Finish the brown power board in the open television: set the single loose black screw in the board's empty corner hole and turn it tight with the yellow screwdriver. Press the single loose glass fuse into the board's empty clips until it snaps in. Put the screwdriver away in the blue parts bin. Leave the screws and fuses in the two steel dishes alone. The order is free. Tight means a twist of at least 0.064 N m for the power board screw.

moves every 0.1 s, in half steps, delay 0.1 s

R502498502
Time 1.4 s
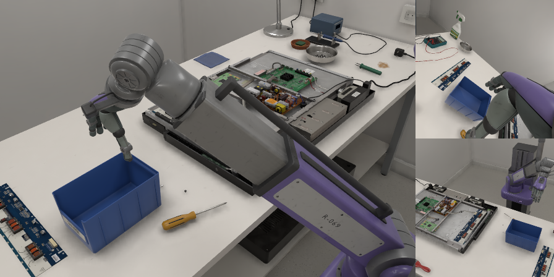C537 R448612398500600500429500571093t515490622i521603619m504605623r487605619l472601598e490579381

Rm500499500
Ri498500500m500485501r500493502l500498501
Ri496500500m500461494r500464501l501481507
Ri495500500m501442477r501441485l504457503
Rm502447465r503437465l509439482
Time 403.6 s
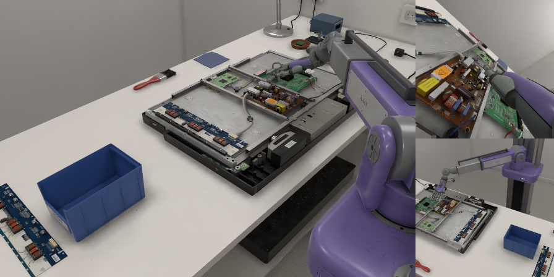C537 R577673562496600505429494570011t556596582i521618612m503626615r483629605l460614587e600621517

Rt479460509i495425515m502406484r506409498l514433508
Rt467454496i499448503m503427469r508415472l518425485
Rt475469493m502468472l513447475
Rt483481494i500494499r501483479
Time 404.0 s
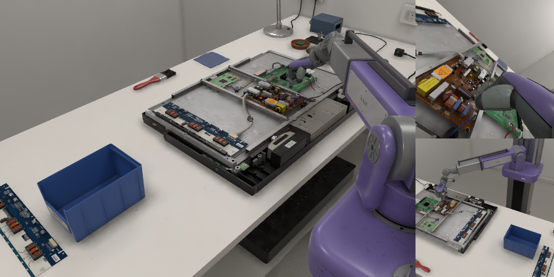C537 R577673562496600505429494570000t529552584i517556621m506540593r490537591l475538584e600621517

Rt495495497i500498499m500496493r501495492l506495488
Rt498497498i500497499r501497493l503498493
R500502498t498498498i501495499r501498494
R500506500498500500500i500497499l501499498
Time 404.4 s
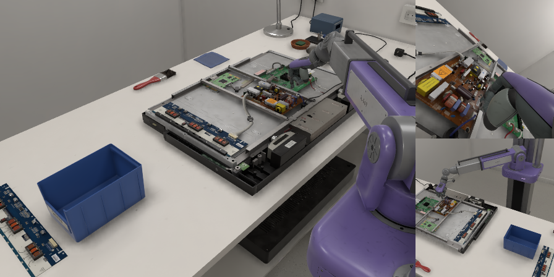C537 R577673562496600505429494570000t522546581i517553620m506536587r491531580l480532572e600621517

R500508500i500497499r500500498
R500506500
R498502498500498500500
hold
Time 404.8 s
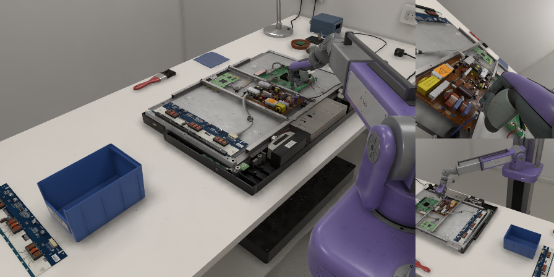C537 R577675562496600504429495570000t521545580i518549619m506536586r491531578l481532571e600623518

hold
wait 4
R502502502
R505506503
R507512505
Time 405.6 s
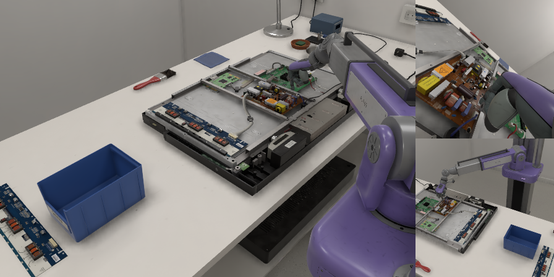C537 R577676562496600504429495570000t521545580i518549619m506536586r491531578l481532571e600623519

R507514505
R507516505
R505516505
R503514503
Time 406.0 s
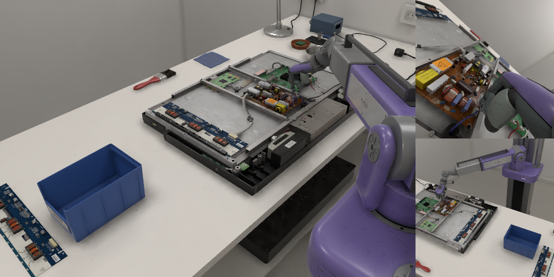C537 R578679563496600504429495570000t521545580i518549619m506536586r491531578l481532571e601626520

R502510500
hold
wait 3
R498500500
hold
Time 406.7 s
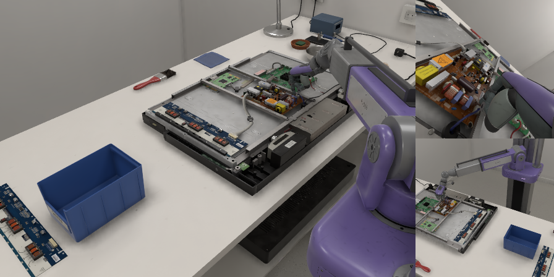C537 R579681564496600504429495570000t521545580i518549619m506536586r491531578l481532571e601628520

R500500498
R500500498
R500502498502502500500
hold
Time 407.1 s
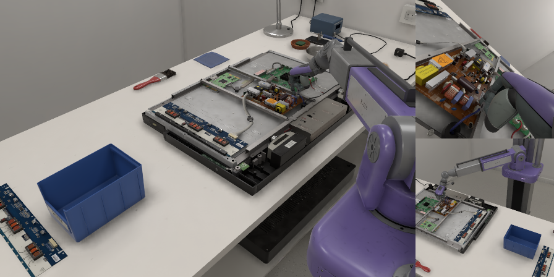C537 R578681564496600504429494570000t521545580i518549619m506536586r491531578l481532571e601628520

R500500498i500501501
hold
R500498498
Ri499500500
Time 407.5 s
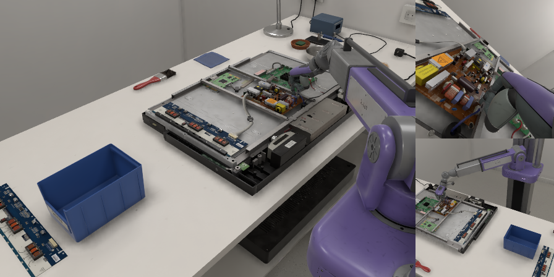C537 R578681564496600504429494570000t521545580i518550619m506536586r491531578l481532571e601628520

Ri499500500
Ri500499500
hold
hold
